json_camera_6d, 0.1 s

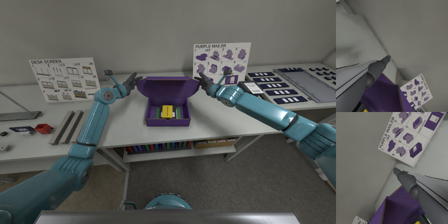R 110 -171 581, -93 -33 17, 27 -29 92, 30, tips 56 104 74, 27 143 97, 5 154 101. L -110 -172 582, 93 -33 17, 27 30 -91, 28, tips 55 -104 74, 26 -141 101, 5 -154 101. Base. Head 0 50. Camera 559, 0 -64 -77
{"right": {"position": [0.110, -0.171, 0.581], "rotation": [0.252, -0.899, -0.360, 0.272, -0.291, 0.917], "gripper": 0.030, "thumb": [0.056, 0.104, 0.074], "index": [0.027, 0.143, 0.097], "middle": [0.005, 0.154, 0.101]}, "left": {"position": [-0.110, -0.172, 0.582], "rotation": [-0.255, -0.893, -0.369, 0.273, 0.300, -0.914], "gripper": 0.028, "thumb": [0.055, -0.104, 0.074], "index": [0.026, -0.141, 0.101], "middle": [0.005, -0.154, 0.101]}, "base": [0.000, 0.000, 0.000], "head": [0.000, 0.872]}

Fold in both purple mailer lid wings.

{"right": {"position": [0.096, -0.161, 0.572], "rotation": [0.259, -0.897, -0.358, 0.267, -0.290, 0.919], "gripper": 0.029, "thumb": [0.055, 0.104, 0.074], "index": [0.027, 0.143, 0.097], "middle": [0.005, 0.154, 0.102]}, "left": {"position": [-0.097, -0.162, 0.575], "rotation": [-0.259, -0.895, -0.363, 0.280, 0.290, -0.915], "gripper": 0.028, "thumb": [0.056, -0.105, 0.074], "index": [0.027, -0.144, 0.097], "middle": [0.004, -0.153, 0.102]}, "base": [0.000, 0.000, 0.000], "head": [0.002, 0.872]}
